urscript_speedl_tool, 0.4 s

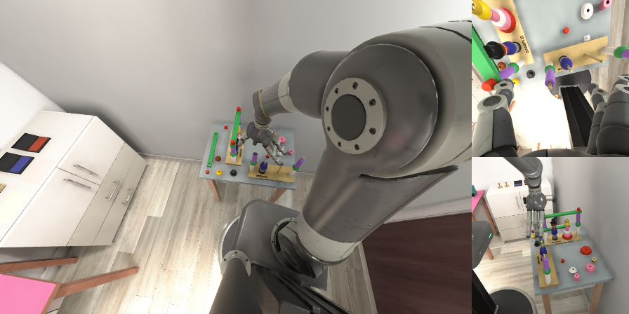R 98 631 386, 0 100 -1, 90 0 -43, 149, tips 0 -86 178, 30 122 159, 0 86 180, -30 121 160. Camera 870, 0 88 48, 100 0 0

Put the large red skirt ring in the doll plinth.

speedl(in_tool([0.000, 0.000, -0.012, 0.00, 0.00, 0.00]), a=5)
rq_move(0)
set_thumb([0.000, 0.009, 0.000])
set_index([0.000, -0.003, 0.003])
set_middle([0.000, -0.010, 0.001])
set_ring([0.000, -0.003, 0.001])
